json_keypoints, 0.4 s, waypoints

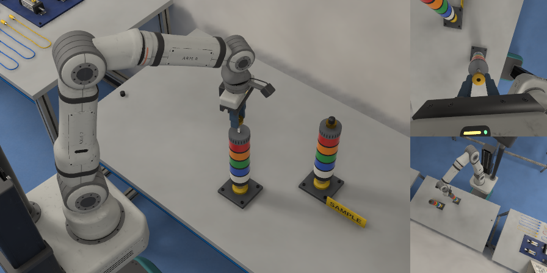R 466 -157 1084, -1 0 -100, -94 -35 1, 29. Base. Camera -240 -897 2194, 41 51 -75, 74 -67 -6
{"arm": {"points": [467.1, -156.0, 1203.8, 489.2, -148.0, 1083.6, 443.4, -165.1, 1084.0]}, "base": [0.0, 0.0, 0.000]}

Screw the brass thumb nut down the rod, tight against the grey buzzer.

{"arm": {"points": [467.6, -158.3, 1203.6, 484.3, -153.2, 1083.5, 449.7, -166.1, 1083.8]}, "base": [-0.1, 0.0, 0.000]}
